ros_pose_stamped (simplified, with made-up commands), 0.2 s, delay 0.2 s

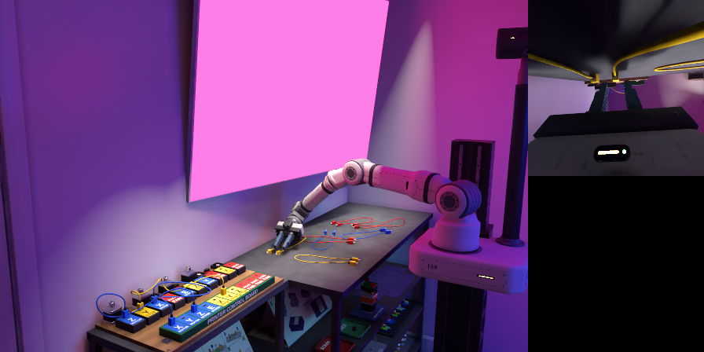R 73 -662 32, 89 8 -45, -9 100 0, 28. Base. Camera 1684 295 654, -83 -53 -18, -54 84 0
pose: {position: {x: 0.0729, y: -0.6621, z: 0.0319}, orientation: {x: -0.037, y: 0.850, z: 0.024, w: 0.525}}
gripper: {position: 0.0276}
base: {forward: 0.0000, left: 0.0000, turn_left: 0.000}

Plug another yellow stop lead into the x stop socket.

pose: {position: {x: 0.0870, y: -0.6598, z: 0.0178}, orientation: {x: -0.037, y: 0.851, z: 0.024, w: 0.523}}
